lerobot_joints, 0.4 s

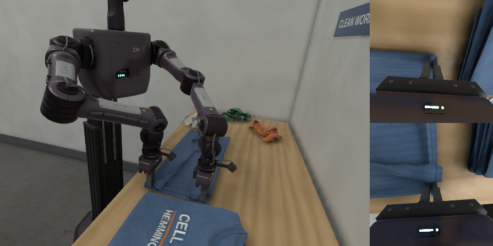R joints 70 29 -102 101 -72 -22 138, 376 -84 822, 0 0 -100, 39 -92 0, 8. L joints 72 -8 -96 28 -72 -6 149, 576 1 821, 1 0 -100, 38 -92 1, 8. Torso joints 789. Base. Camera 945 -587 1372, -59 72 -36, 75 65 7
{"right_j1.pos": 69.7, "right_j2.pos": 28.6, "right_j3.pos": -101.8, "right_j4.pos": 101.4, "right_j5.pos": -72.1, "right_j6.pos": -21.7, "right_j7.pos": 138.3, "right_grip.pos": 7, "left_j1.pos": 71.7, "left_j2.pos": -8.1, "left_j3.pos": -96.4, "left_j4.pos": 28.4, "left_j5.pos": -71.5, "left_j6.pos": -5.6, "left_j7.pos": 149.0, "left_grip.pos": 7, "t1.pos": 789.0, "forward.pos": 0.0, "left.pos": 0.0, "turn_left.pos": 0.0}

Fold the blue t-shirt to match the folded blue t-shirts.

{"right_j1.pos": 79.0, "right_j2.pos": 26.2, "right_j3.pos": -105.1, "right_j4.pos": 107.5, "right_j5.pos": -73.9, "right_j6.pos": -15.4, "right_j7.pos": 144.8, "right_grip.pos": 5, "left_j1.pos": 74.8, "left_j2.pos": 5.0, "left_j3.pos": -90.7, "left_j4.pos": 50.6, "left_j5.pos": -75.4, "left_j6.pos": -9.4, "left_j7.pos": 156.5, "left_grip.pos": 5, "t1.pos": 790.1, "forward.pos": -0.1, "left.pos": 0.0, "turn_left.pos": 0.0}
